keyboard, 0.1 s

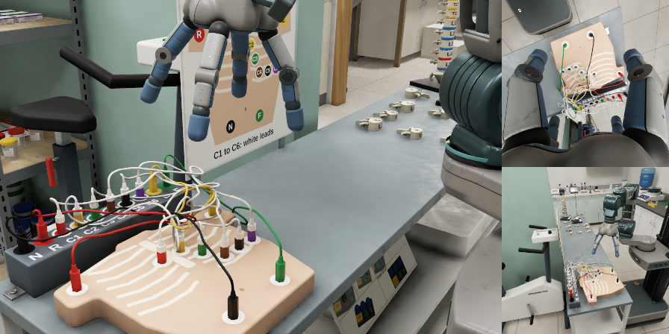R -36 182 633, -12 99 2, -97 -12 22, 160, tips 0 -93 157, 94 0 157, 0 94 158, -93 0 157. Base. Camera 459, 0 39 92, 100 0 0

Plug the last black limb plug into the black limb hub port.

> d11 r3 s1 e1 l1
